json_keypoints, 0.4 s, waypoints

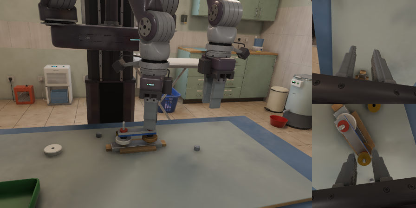R 472 57 81, 0 0 -100, -94 35 0, 32. L 451 233 121, 0 0 -100, 100 -1 0, 33. Base. Camera 952 -72 308, -90 26 -34, 26 96 6
{"right": {"points": [472.6, 57.8, 201.2, 496.5, 48.3, 81.1, 447.8, 66.6, 81.2]}, "left": {"points": [450.6, 233.1, 241.3, 477.3, 232.5, 121.4, 424.6, 233.0, 121.2]}, "base": [0.0, 0.0, 0.000]}

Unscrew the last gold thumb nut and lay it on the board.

{"right": {"points": [473.1, 57.4, 200.3, 477.9, 31.9, 80.3, 466.2, 82.6, 80.3]}, "base": [0.1, -0.1, 0.000]}
